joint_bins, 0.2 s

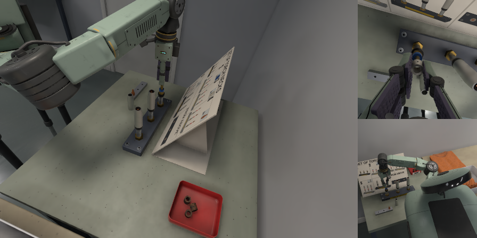R joints 15 109 -74 97 -69 103 -118, 612 290 158, 0 0 -100, 43 -90 0, 16. Torso joints 618. Base. Camera 899 -192 526, -26 65 -71, 86 49 14

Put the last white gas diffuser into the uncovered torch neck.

128 127 127 129 127 127 128 24 128 128 128 128
